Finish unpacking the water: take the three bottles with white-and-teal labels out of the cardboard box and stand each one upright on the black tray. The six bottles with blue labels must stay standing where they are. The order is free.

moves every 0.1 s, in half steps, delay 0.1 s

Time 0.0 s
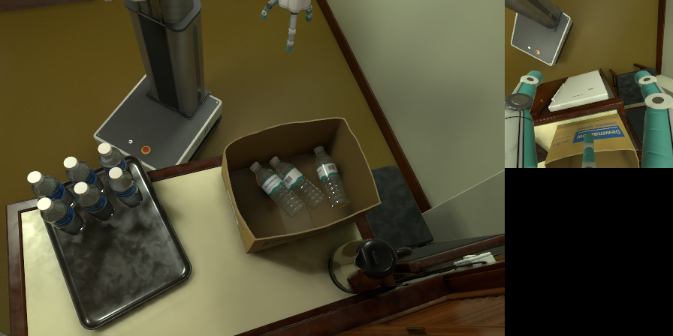C566 R546702460500600500588500453142t500418647i571541647m429541647e522640467

hold
R505500490500506500500t500504500i497498500m503498500
R513500472499518498500t500507500i494497500m506497500
R522500456499526496500t500510500i491495500m509495500
R527500444497532497500t500510500i491495500m509495500
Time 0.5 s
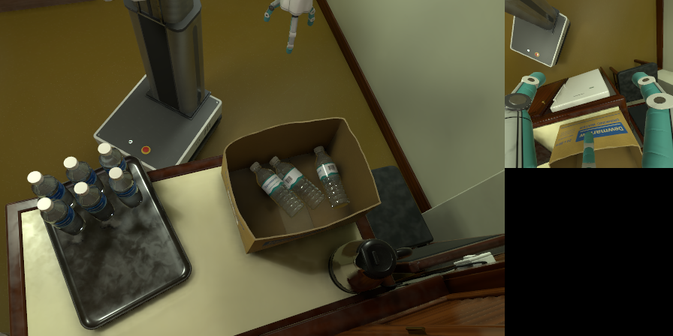C566 R548702456501600500584499445137t500423647i566538647m434538647e524640465

R527500439497536497500t500509500i491495500m509495500
R528500437497536497500t500507500i497498500m503498500
R525500434497536497500t500505500i497498500m503498500
R523500434499536496500t500498500i496498500m504498500
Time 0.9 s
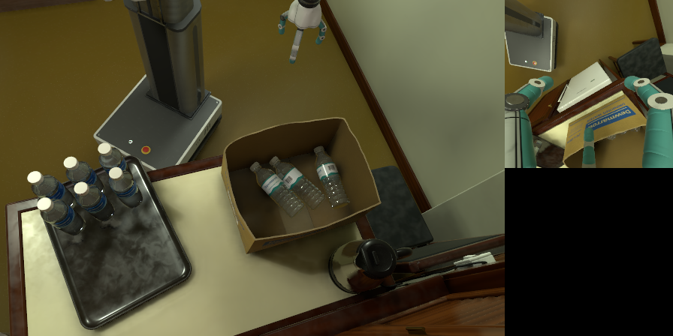C566 R555702443502600497566497425116t500435647i558533647m442533647e529640455

R521500435499536496500t500507501i482490500m518490500
R521498433496536495500t500498500i499500500m501500500
R520498431496536495500t500502499i502501499m498501499
R518498432499536496500
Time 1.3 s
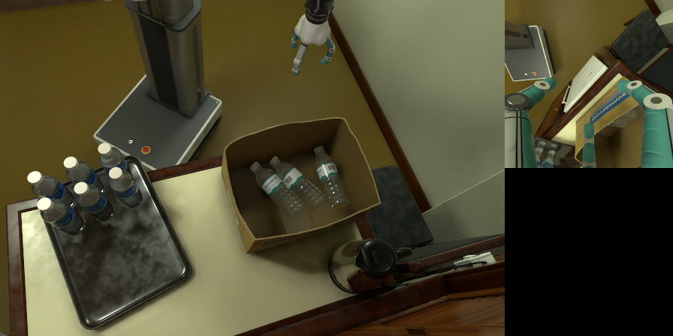C566 R560702428504600495543493410102t500437648i549529647m451529647e533640443

R515500429499536496500
R515500429498536494500
R513498429498536494500
R510498428498536494500
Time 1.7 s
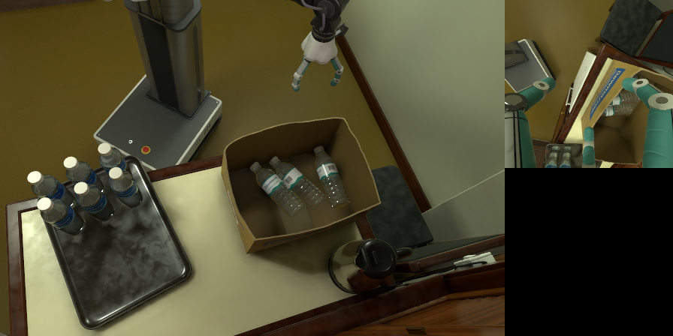C566 R563702413506600493517492402110t500437646i554532646m446532646e537640431

R510498426498536494500
R509498425498536494500
R506498423499536496500
R505498424499536496500
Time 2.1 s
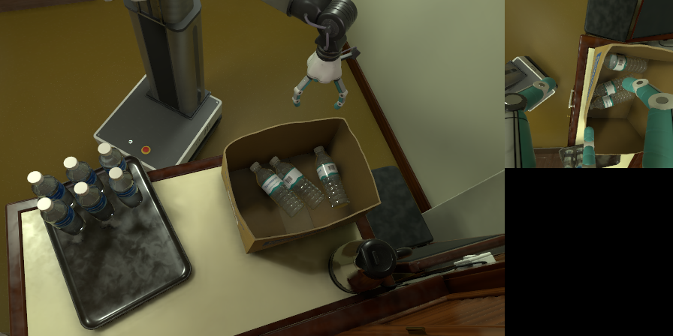C566 R565701396508599490489491401110t500437646i554532646m446532646e539640418

R503498425498536494500
R500498423498536494500
R498498422498536494500
R497498420498536494500
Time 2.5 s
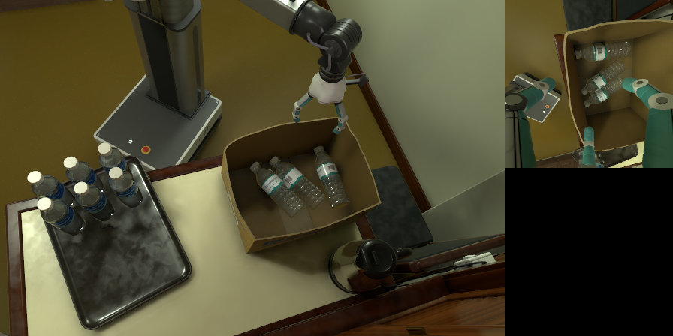C566 R566701379508599487462491408110t500437646i554532646m446532646e541640404

R497498420497536492500
R495498421497534492500
R494498430498530494500
R494498441499526496500
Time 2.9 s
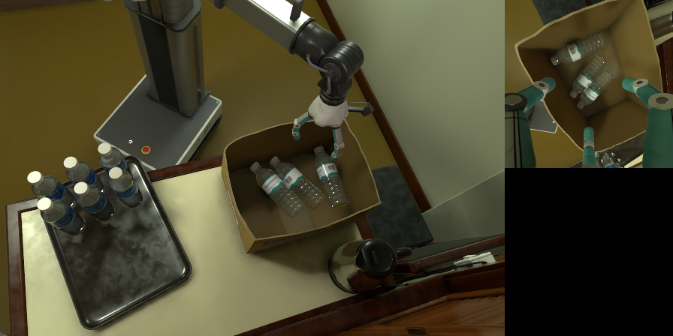C566 R565701362509598484439492421110t500437646i554532646m446532646e540640390

R495498462499518496500
R497498480499510498500
R497500492
hold
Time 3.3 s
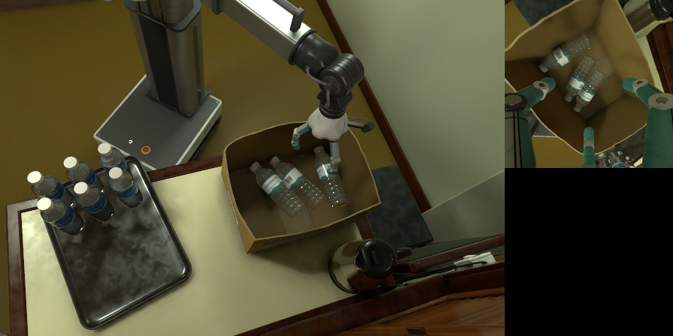C566 R565700354509598482430493429110t500437646i554532646m446532646e540640382

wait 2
R500502500
R500510500e501510502
R500518500e501520502
R500528500e501528502
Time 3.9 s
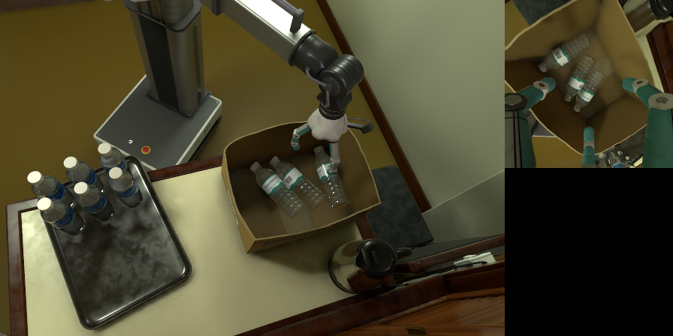C566 R564701354509598482430493429110t500437646i554532646m446532646e540641382

R500538500e500536500
R500546500e500542500
R500552500e501544497
R498556501e501544497
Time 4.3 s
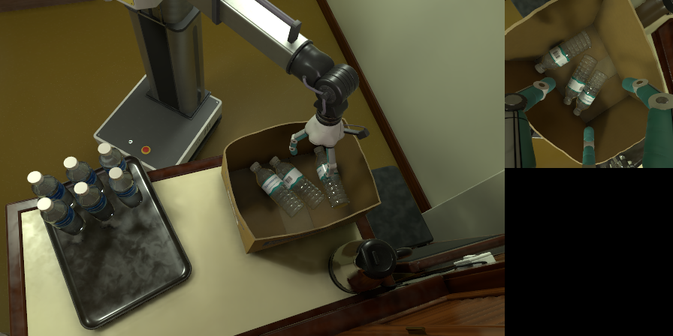C566 R564709354509598482430493429110t500437646i554532646m446532646e540649382

R498556501e501544497
R500554500497500499500e500544500
R500556500e502544499
R500556500e502544499
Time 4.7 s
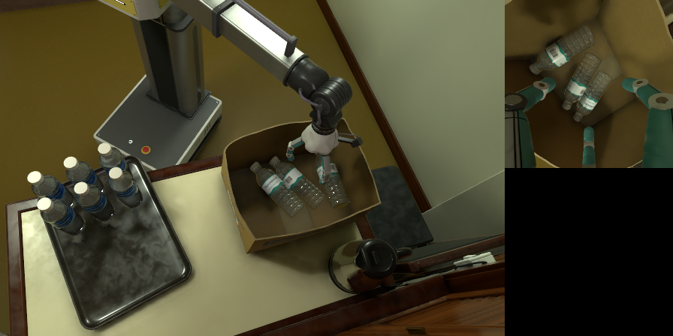C566 R564719354508598483430493429110t500437646i554532646m446532646e540659381

R500556500e502544499
R500554500e500544500
R500554500e500544500
R500554500e500544500
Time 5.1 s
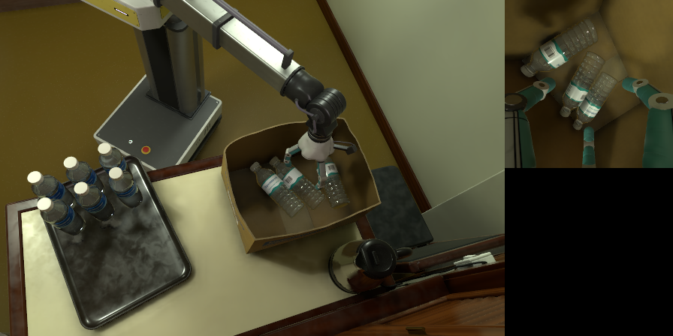C566 R564729354508598483430493429110t500437646i554532646m446532646e540669381

R500558500e501544497
R500556500e502544499
R498554501e500544500
R498556501e500544500
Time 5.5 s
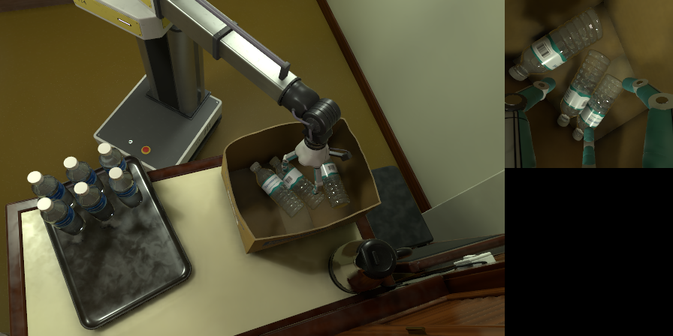C566 R565739354508598483430493429110t500437646i554532646m446532646e540679381

R500556500e502544499
R500556500e502544499
R500554500e500544500
R500554500e500544500
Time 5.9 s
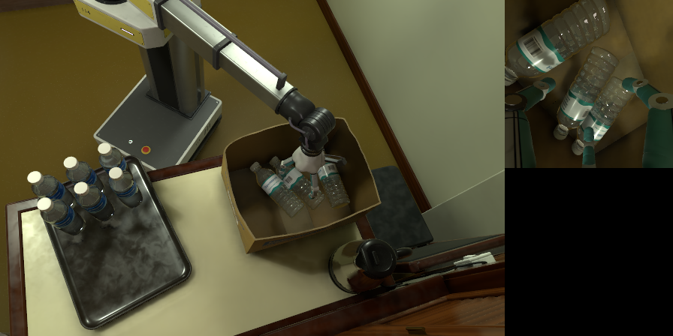C566 R564749354508598483430493429110t500437646i554532646m446532646e540689381

R500554500e500544500
R500550500e500544500
R500542500e497544503
R500530500m499500501e497532503
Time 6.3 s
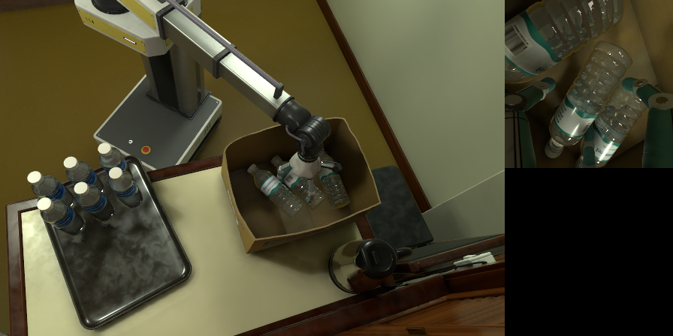C566 R564759354508598482430493429110t500437646i554532646m446532646e540699382

R501516502e498516501
Ri499497501
R500500500i499497501
Ri499497501
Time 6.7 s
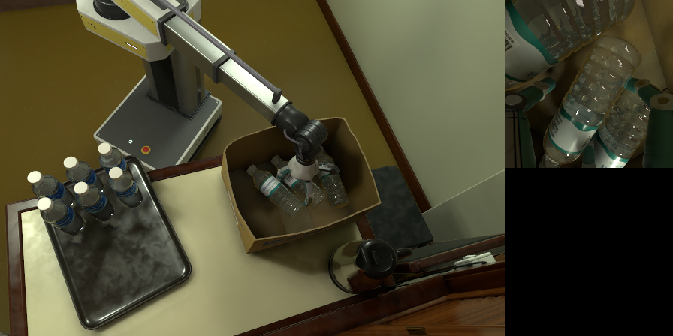C566 R565764354509598481430493429112t500437646i556534646m444532647e540703382

Ri499497501
hold
Ri499497501m501500500
Ri498497501
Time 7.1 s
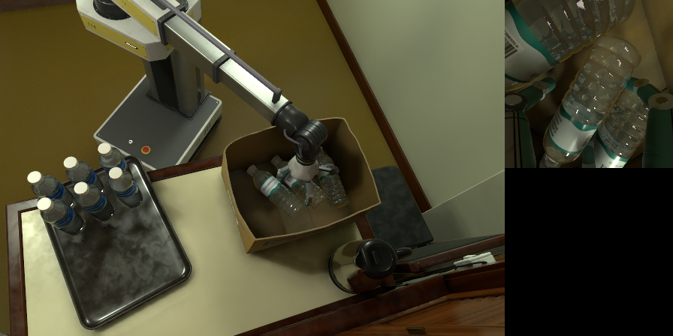C566 R564763354509598482430493429112t500437646i556533647m445532647e540703382

R500504500
R500506500i498496500
R500506500
hold
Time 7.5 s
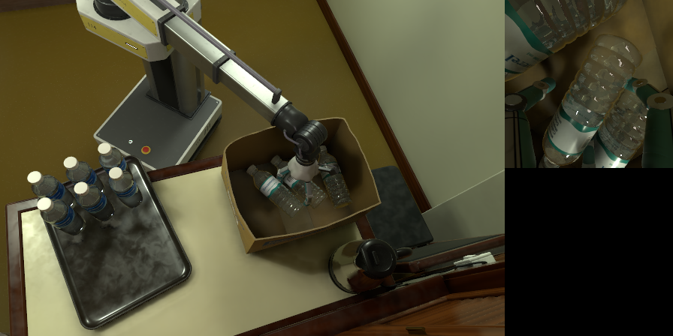C566 R564764354509598482430493429111t500437646i555532647m445532647e540704382

hold
Ri499498500
Rm500500499
Rt500503500i497499500m503498500
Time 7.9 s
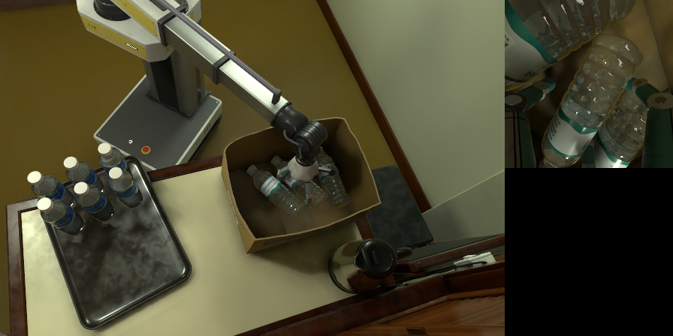C566 R564765354509598482430493429110t500437646i555531647m445532647e540704382

Rt500525500i500501500m515491500
Rt500519503m515491500
Rt500520501i499499500m514492499
Rt500524496i487492500m505497500
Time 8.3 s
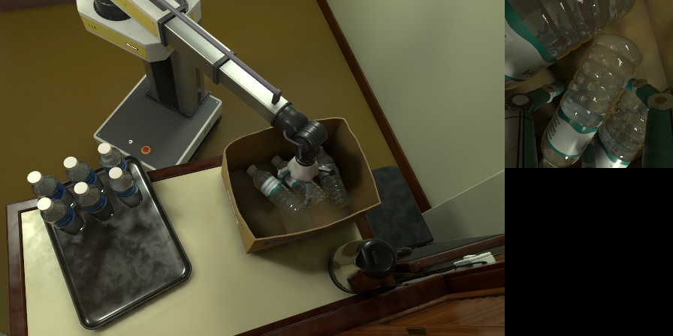C566 R564765354509598482430493429091t500454647i554532647m455526647e540704382

Rt500530489m507495499
Rt500528490i484489500m508493499
R498498501i486485500m510487499
Ri487483500m511482499
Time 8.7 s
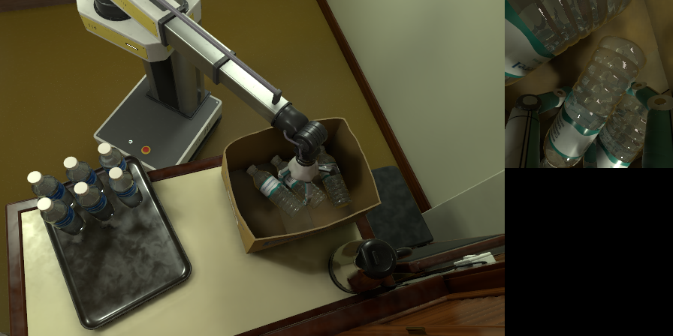C566 R565765354509598482430493429082t500464647i550534646m457529646e540704382

Rm509479498
Rm510479497
hold
hold
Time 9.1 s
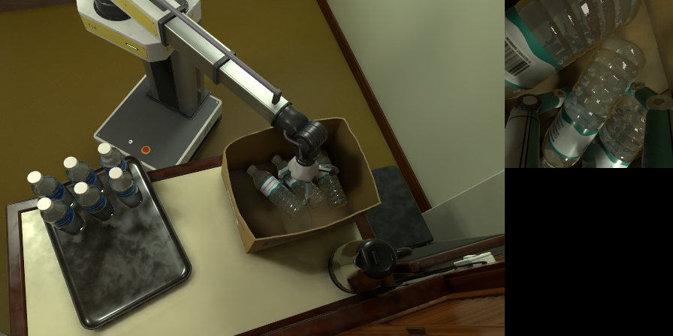C566 R565765354509598482430493429080t500464646i548533647m457525646e540704382

hold
R498488501e500488500
R498470501e502472499
R498454501e500460500
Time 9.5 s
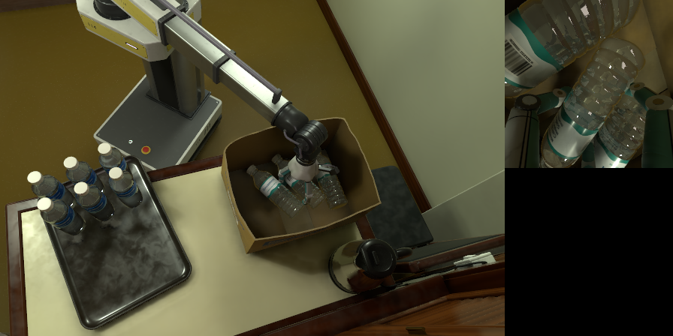C566 R564763354509598482430493429080t500464646i548533647m457524646e540703382

R501442502e498456505
R501438502e498456507
R499438503e498456505
R498440501e498456501
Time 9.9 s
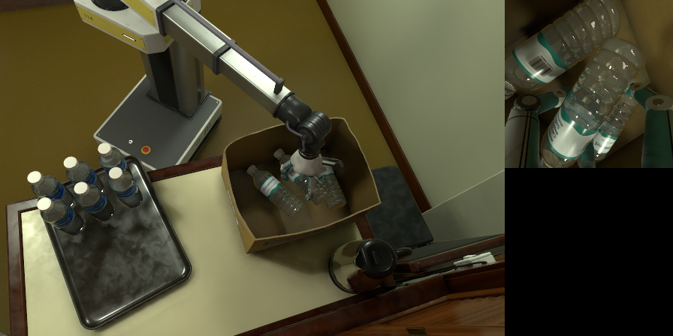C566 R564753354509598480430492429080t500464646i547533647m456523646e540694383

R500442500e500456500
R500448500e501456497
R498460501e502464495
Re501484496
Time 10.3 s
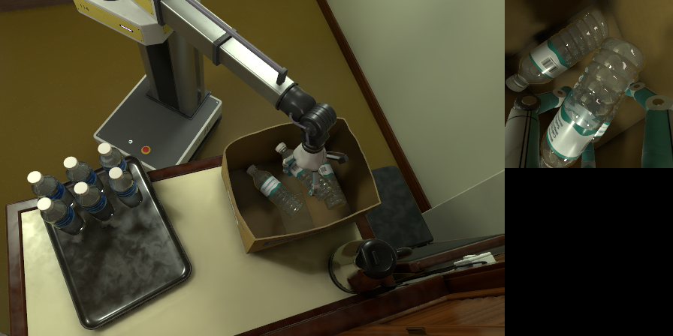C566 R565743354509598481430493429080t500464646i547533647m456523646e540684382

hold
hold
hold
hold
R490498497494498508500
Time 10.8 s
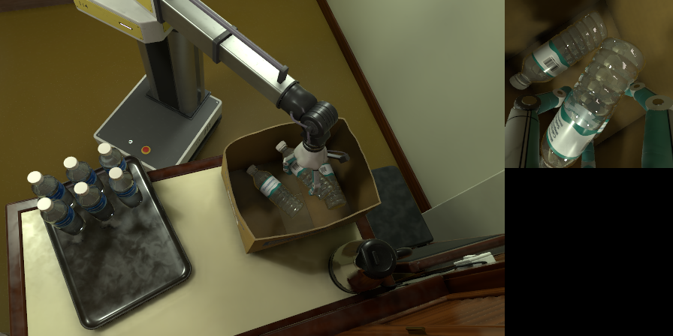C566 R564742354509598482430493429080t500464646i547533647m456523646e540681382

R480496490490496519500
R474492486484496527500
R471488483481496530500
R468482482482496532500
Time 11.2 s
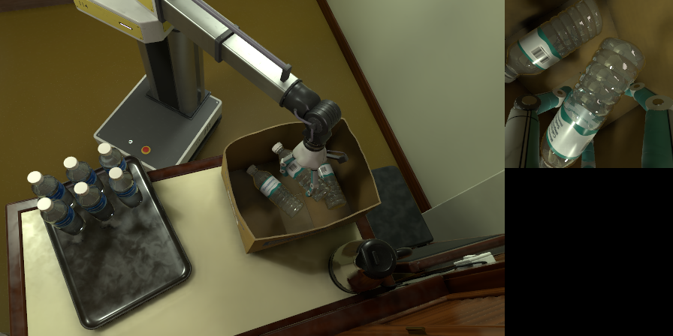C566 R560741352497597475433480429080t500464646i547533647m456523646e543681384

R467476478482496532500
R466472476482496532500
R464468477480496533500
R464462477480496533500
